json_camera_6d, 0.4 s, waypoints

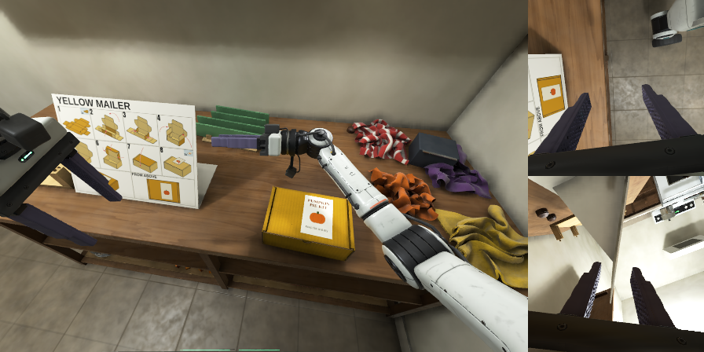R -118 -96 541, -99 -5 13, -14 31 -94, 44. L -296 73 361, 10 64 77, -5 77 -63, 77. Base. Head 0 49. Camera 535, 0 -66 -75
{"right": {"position": [-0.118, -0.096, 0.541], "rotation": [-0.011, 0.950, 0.313, -0.138, 0.308, -0.941], "gripper": 0.044}, "left": {"position": [-0.296, 0.073, 0.361], "rotation": [0.994, -0.029, -0.107, -0.046, 0.772, -0.634], "gripper": 0.077}, "base": [0.000, 0.000, 0.000], "head": [0.001, 0.850]}

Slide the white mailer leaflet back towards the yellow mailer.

{"right": {"position": [-0.197, -0.105, 0.549], "rotation": [-0.013, 0.950, 0.311, -0.133, 0.307, -0.942], "gripper": 0.044}, "left": {"position": [-0.296, 0.073, 0.361], "rotation": [0.994, -0.029, -0.107, -0.046, 0.772, -0.634], "gripper": 0.077}, "base": [0.000, 0.000, 0.000], "head": [0.004, 0.849]}
